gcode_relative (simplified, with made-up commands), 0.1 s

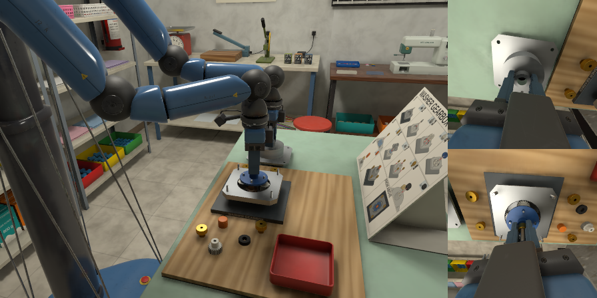R 550 -22 951, 0 0 -100, 8 -100 0, 16. L 597 248 906, 0 0 -100, -22 -98 0, 34. Base. Camera 577 -752 1367, -13 89 -44, 99 13 -3

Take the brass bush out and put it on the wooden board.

T1 G91 G1 X0.0 Y0.0 Z8.0 A0.0 B0.0 C0.0 S0.0
T2 G91 G1 X0.0 Y0.0 Z0.0 A0.0 B0.0 C0.0 S23.6
